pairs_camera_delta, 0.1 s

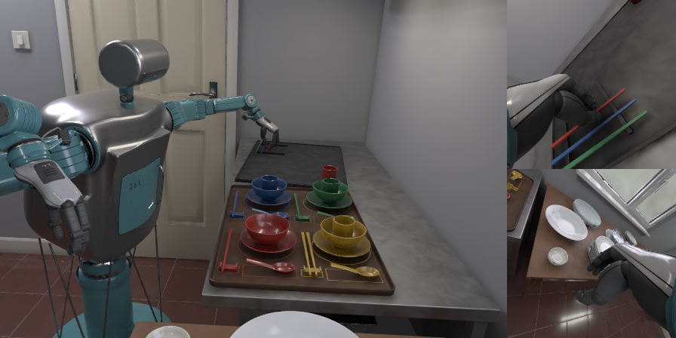R -317 119 677, -4 94 33, 79 23 -57, 48, tips 15 15 124, 21 78 126, 4 78 125. L 71 -106 1841, -3 94 34, -99 -8 14, 1, tips 15 -38 124, 21 -53 126, 4 -55 125. Base. Camera 553, 3 -94 -34

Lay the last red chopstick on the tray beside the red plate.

R: position x=+0 y=+0 z=+0 grip=+1 thumb thumb_x=+0 thumb_y=+0 thumb_z=+0 middle middle_x=+0 middle_y=+0 middle_z=+0 | L: position x=+1 y=-22 z=-8 grip=-1 thumb thumb_x=+1 thumb_y=-10 thumb_z=-3 index index_x=-1 index_y=+7 index_z=-2 middle middle_x=+0 middle_y=+4 middle_z=-2 | base forward=+0 left=+0 turn_left=+0.0
